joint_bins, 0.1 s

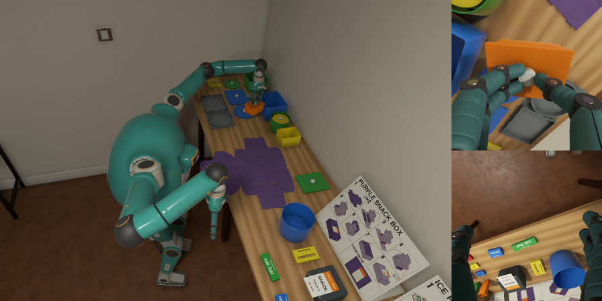R joints 108 109 -68 120 120 -105 -50, 301 -378 302, 0 0 -100, 0 100 0, 126, tips 0 -75 146, 12 74 147, -12 74 147. L joints 77 86 -55 71 95 -100 53, 475 526 194, -1 1 -100, -67 -74 0, 10, tips 0 17 145, 12 -10 146, -12 -11 147. Torso joints 478. Base. Camera 321 -1006 1241, 0 72 -69, 100 5 5

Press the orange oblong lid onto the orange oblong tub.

128 128 128 128 128 128 128 255 128 128 128 128 128 128 128 128 128 128 128 128 127 128 128 128 0 128 128 128 128 128 128 128 128 128 128 127 140 120
